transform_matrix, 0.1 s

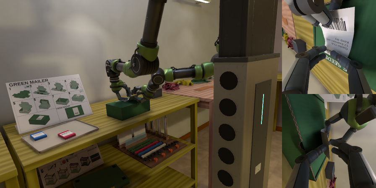R 503 99 122, 95 15 -27, 26 4 96, 10, tips 0 -14 145, 12 13 146, -12 13 146. L 584 109 100, 11 -63 -76, -12 76 -64, 9, tips 0 12 144, 12 -15 147, -12 -15 147. Base. Camera -451 712 373, 80 -56 -21, -58 -81 -7
right matrix: -0.159 0.265 0.951 0.503 0.987 0.043 0.153 0.099 -0.001 0.963 -0.268 0.122; gripper: 0.010; thumb: 0.000 -0.014 0.145; index: 0.012 0.013 0.146; middle: -0.012 0.013 0.146
left matrix: -0.987 -0.115 0.114 0.584 -0.161 0.756 -0.634 0.109 -0.013 -0.644 -0.765 0.100; gripper: 0.009; thumb: 0.000 0.012 0.144; index: 0.012 -0.015 0.147; middle: -0.012 -0.015 0.147
base: 0.000 0.000 0.000

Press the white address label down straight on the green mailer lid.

right matrix: -0.158 0.267 0.951 0.504 0.987 0.044 0.152 0.099 -0.002 0.963 -0.271 0.121; gripper: 0.011; thumb: 0.000 -0.015 0.146
left matrix: -0.987 -0.122 0.107 0.582 -0.162 0.756 -0.634 0.109 -0.003 -0.643 -0.766 0.090; gripper: 0.044; thumb: 0.000 0.047 0.149; index: 0.012 -0.014 0.146; middle: -0.012 -0.015 0.146
